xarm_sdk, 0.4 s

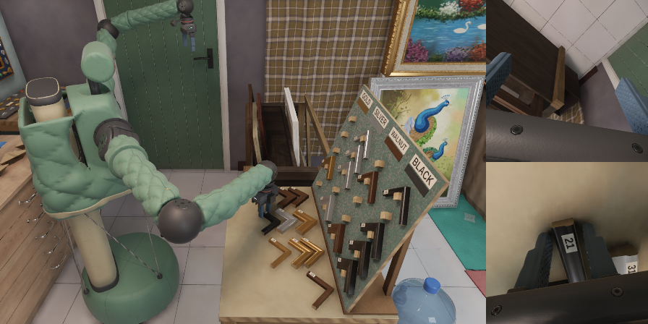R 554 -538 755, 0 0 -100, 96 26 0, 33. L 609 376 1240, 0 0 -100, 0 100 0, 110. Base. Camera -27 -1444 1689, 40 75 -54, 88 -47 -1
right.set_servo_cartesian([554.0, -537.7, 754.5, -179.8, -0.1, 105.3])
right.set_gripper_position(255)
left.set_servo_cartesian([608.9, 376.2, 1240.3, 179.9, -0.1, -179.9])
left.set_gripper_position(850)
base.move(0.0, 0.0, 0.0)

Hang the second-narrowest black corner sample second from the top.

right.set_servo_cartesian([553.8, -537.7, 754.5, -179.8, 0.0, 105.3])
right.set_gripper_position(0)
left.set_servo_cartesian([608.7, 376.3, 1240.4, 180.0, -0.1, -179.9])
